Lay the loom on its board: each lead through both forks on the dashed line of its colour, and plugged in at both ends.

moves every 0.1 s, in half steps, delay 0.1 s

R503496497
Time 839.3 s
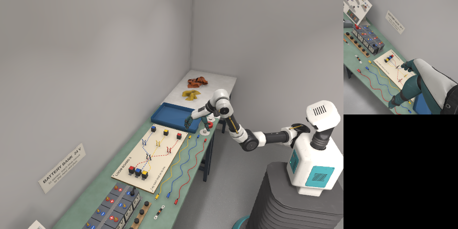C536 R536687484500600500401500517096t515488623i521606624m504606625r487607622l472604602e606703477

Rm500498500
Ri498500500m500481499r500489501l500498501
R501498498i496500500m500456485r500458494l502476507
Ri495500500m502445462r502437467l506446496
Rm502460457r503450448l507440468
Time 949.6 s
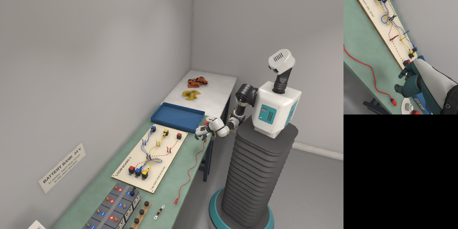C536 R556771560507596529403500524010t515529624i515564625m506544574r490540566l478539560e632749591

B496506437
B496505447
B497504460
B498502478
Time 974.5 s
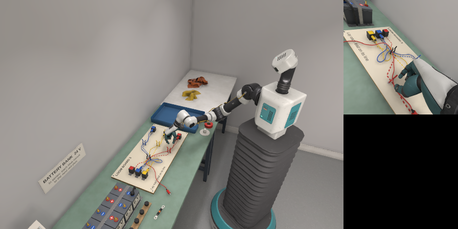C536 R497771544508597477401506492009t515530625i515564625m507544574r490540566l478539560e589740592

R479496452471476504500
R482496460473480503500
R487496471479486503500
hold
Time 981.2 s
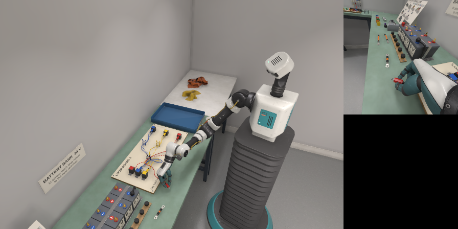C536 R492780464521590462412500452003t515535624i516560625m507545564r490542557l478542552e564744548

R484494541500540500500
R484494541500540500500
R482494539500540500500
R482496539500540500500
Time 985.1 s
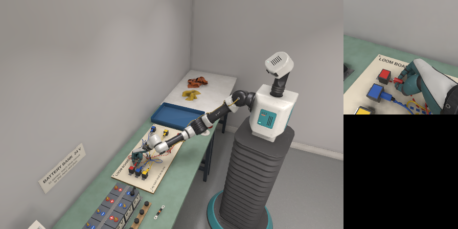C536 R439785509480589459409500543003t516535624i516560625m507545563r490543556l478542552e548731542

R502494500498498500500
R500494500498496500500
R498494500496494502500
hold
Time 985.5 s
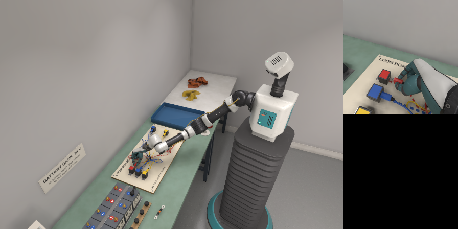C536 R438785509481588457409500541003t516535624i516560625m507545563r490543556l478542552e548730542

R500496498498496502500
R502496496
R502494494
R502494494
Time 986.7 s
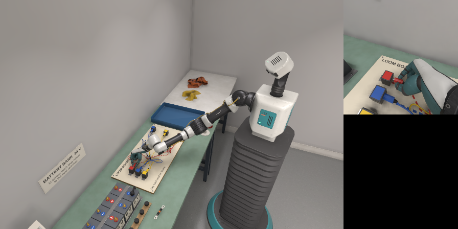C536 R437785506481588456408500539003t515535624i516560625m507545564r490543557l478542552e547729539

R502494494500496500500t502509497i502490497m500500499
R500494494500492500500t502511497i502488496l500500499
R500494494500488500500t502512496i502487495
R500494494498488500500t503514495i503485494r499501499
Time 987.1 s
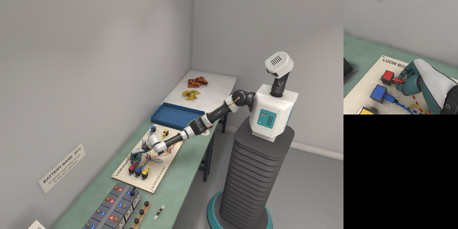C536 R437785506483588455406500535002t514535624i516560625m507545563r490543557l478542551e546728539

R504496494498502500500t504515495i503484494
R508496492500518500500
R509496489500526500500
R507494490500520502500
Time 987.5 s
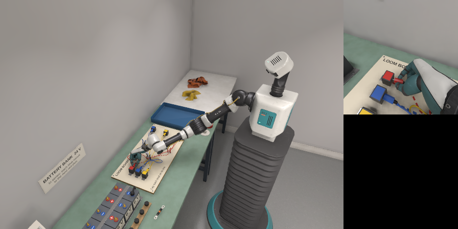C536 R437785506480588457409500542002t515536624i516560625m507545563r489543556l478542551e547729538

R504494492498504502500
R500494494498488502500
R498494494498486500500
hold
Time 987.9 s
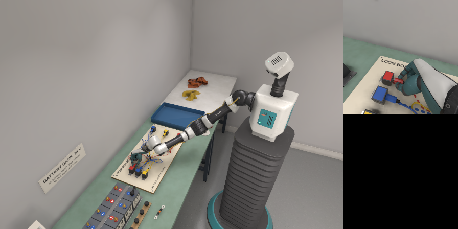C536 R437785506480588456409500541002t515536624i516560625m507545563r489543556l478542551e547729538

hold
R504494494500498502500
hold
hold
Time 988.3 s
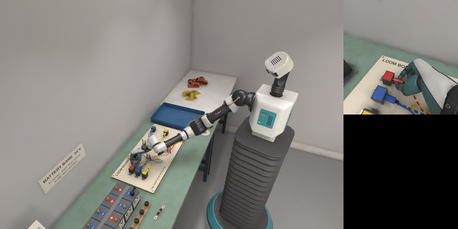C536 R437785506481588456408500539002t515536624i516560625m507545563r489543556l478542551e547729538

Rt503512496i501488496
R504494496t501504499i500496499
R504494498t500499500i500501500
R506494502t500497500i500503500
R509496510t500497500
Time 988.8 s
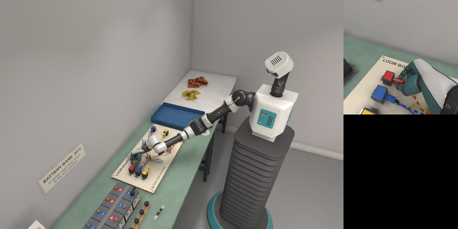C536 R437785506481588456408499539005t514534624i515562625m507545563r489543556l478542551e547729539

R511500519
R513500525
R513500523
R509498516
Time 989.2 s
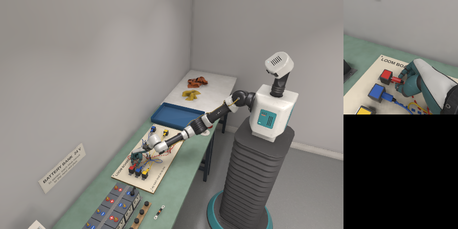C536 R439785509481588456408499539007t514532624i516563625m507545563r489543556l478542551e549731544

R506496508t500498500m500500501r500499501l500500501
Rm500499505r500498503l500498504
Rt501498500m500499504r501497505l500499503
Rm499499507r500499506l501498505
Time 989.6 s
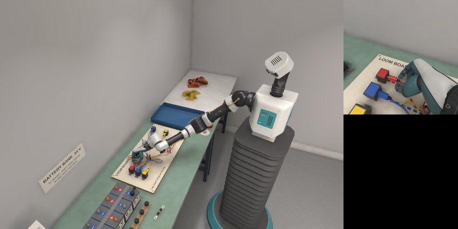C536 R439785510481588456408499539008t514530624i516563625m507544566r490542558l478540553e549731546

Ri500501500m499500504r500499504l501500503
Rm499501504l500500503
Rm500500502r500500502l500500502
Rm500500503r500500502
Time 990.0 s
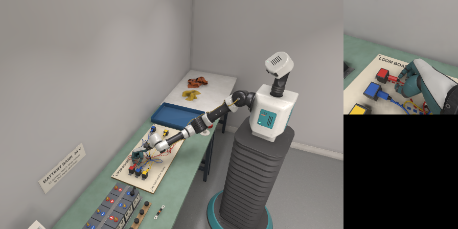C536 R439786511481588456408499539009t515530624i516565625m506544572r490540564l478540558e549731546

R502494500t500504500i500496500m500500503r500500503l501499502
R500494498
R500494498t500504500i500496500
Rt500504500i500496500
Ri500496500
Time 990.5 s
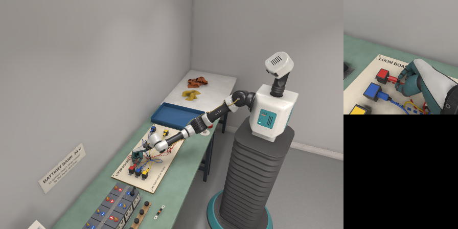C536 R439785510481588456408499539003t515534624i516561625m506544574r490540566l479539559e548731545

Rt499503500i500496500
R504494498t500504500i500499500
R506496496t500504500
R506496494t501504499i501494499
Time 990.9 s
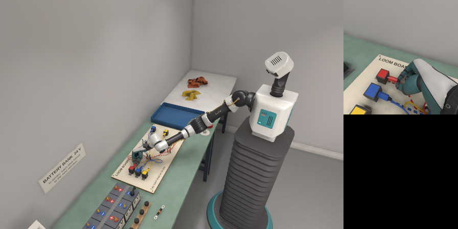C536 R439785510481588456408499539000t515537625i516559626m506544574r490540566l479539559e549731545

R506496492t501509496i502486495m500500497r500500497l500501498
R501494490t502515494i503480492l501500497
R499494486t503521491i504477490m500500497r500500497l501500497
R499494484t503523490i505476489m500500497r500500497l501501498
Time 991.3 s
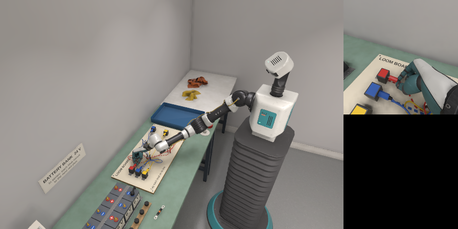C536 R439785510481588456408499539000t515539624i516556625m506544572r490540564l479539557e548731544

R501494480t503525489i505473487m500500497r500500497l501500498
R501494480t504525488i505472486m500500497r500500497l500500498
Rm500500497r500500497l500500498
R501494482498498500500m500500497l500500498
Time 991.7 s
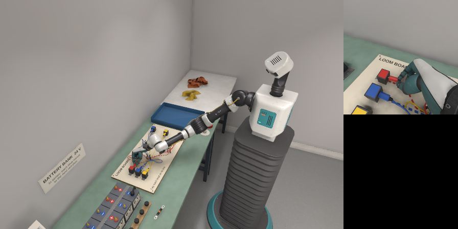C536 R438785510481588457408499540000t514541623i516557626m506544568r490540560l479540555e548730543

Rt504524489m500500497r500501497l500501498
hold
Rm500500497l500501498
R505496478
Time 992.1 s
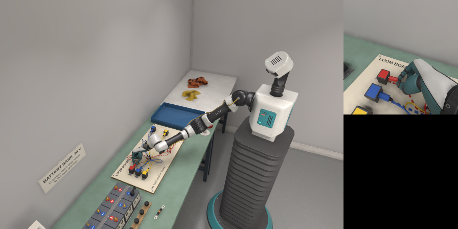C536 R438785510481588457408500540000t514541623i516557626m506544565r490541557l479541552e548730542

R505496476m500501498r500501499l500501499
R505496474
R503494472
R502494470r499502499
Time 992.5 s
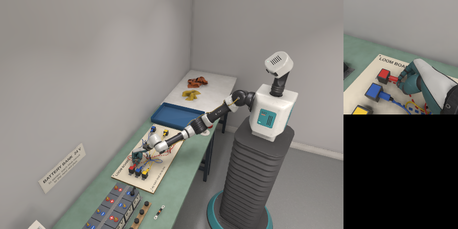C536 R439785509481588457408500540000t514541623i516557626m506545563r490542556l478542551e548730542

R503496474
hold
R501494476
hold
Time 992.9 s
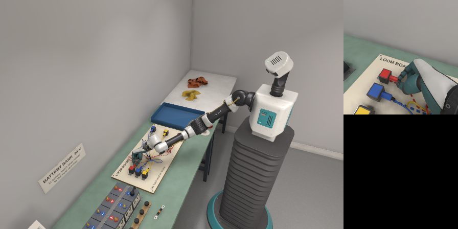C536 R439785508481588457408500540000t514541623i516557626m506545563r490543556l478542551e548730541

hold
R503494482
R503494490
R504494496
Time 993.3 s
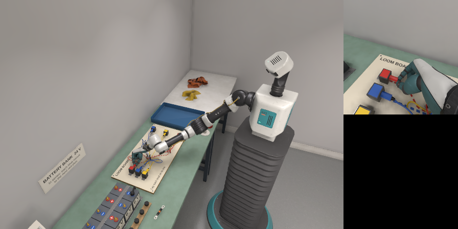C536 R439785508481588457408500540000t514541623i516557626m506545563r490543556l478542551e548731542

R504494502
hold
hold
hold
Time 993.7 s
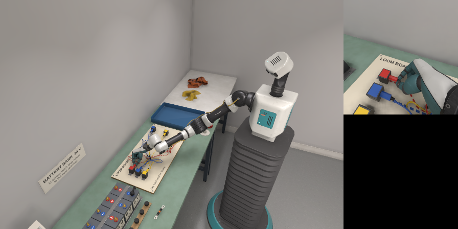C536 R439785509481588456408500539000t515541623i516557626m506545563r490543556l478542551e548731543

Rt502520491i504475489m500499501r500500501l500500501
R504496498t501503498i501493496m500499505r500500503
Rt500483501i499513500m500499508r500498507l501498504
Rt500476501i499521500m500499509r500498508l501497507
Rt499476501i499522500l501498506
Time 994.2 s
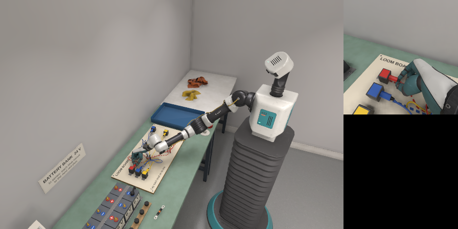C536 R439785508481588456408500539020t516523624i516572626m506543572r490541563l479539557e548731543

Rt499488500i499512500r500499503
R504496502i500503500m500500502l500500502
Ri500499500r500499501
Rr500500501
Rt500501500i500499500
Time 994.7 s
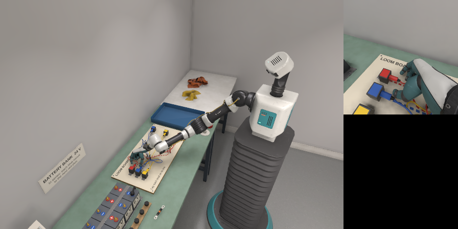C536 R439786509481588456408500539031t515515624i515578625m506543575r490540566l478539560e548731543

R504482500
R504460500
R510436495
R523422483
R544430464
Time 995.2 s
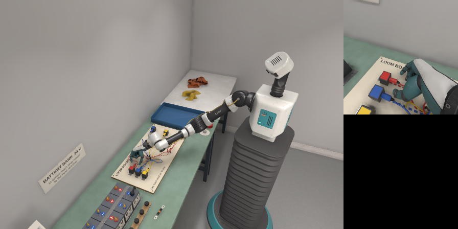C536 R440778508481588456408500539030t515516624i515578625m506543575r490540566l478539560e549730549

R565446445502500498500
R580468430
R586478423502500498500
R588484421
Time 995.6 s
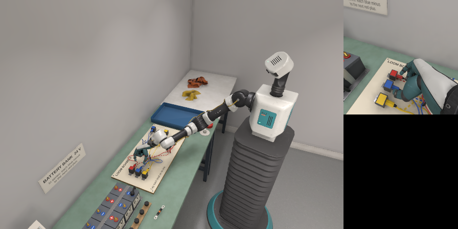C536 R454768496481588457408500539030t515516624i515578625m506543575r490540566l478539560e554735552

R590484419502500500500
R588484419502500500500
R588484421502500498500
R588484421502500498500
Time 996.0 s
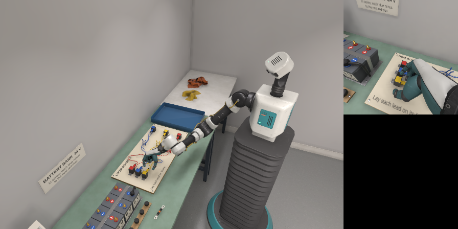C536 R469766482481589458408499540030t515516624i515578625m506543575r490540566l478539560e563743542

R588484421502500498500
R588484421
R584484424502500500500
R575486434502500500500
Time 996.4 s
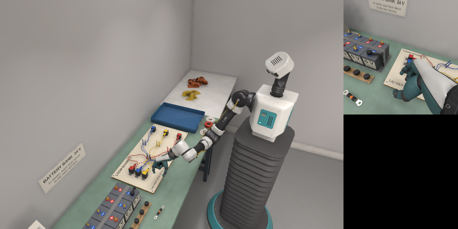C536 R487763465482590459408500540030t515516624i515578625m506543575r490540566l478539560e575749527

R559488447
R538492468502500498500
hold
hold
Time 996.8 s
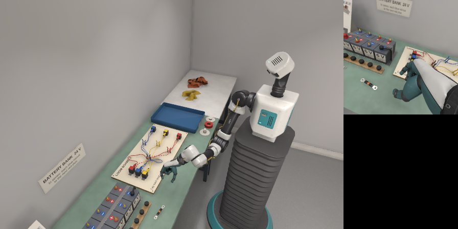C536 R496762458483590461408500540030t515516624i515578625m506543575r490540566l478539560e582750518

R502496500
hold
hold
hold
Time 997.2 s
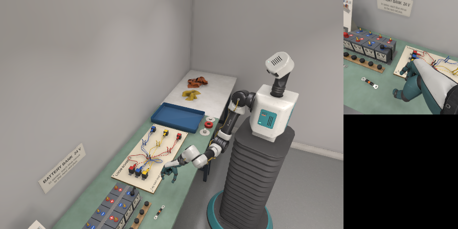C536 R496762458483590461408500540030t515516624i515578625m506543575r490540566l478539560e582749518

hold
hold
hold
hold
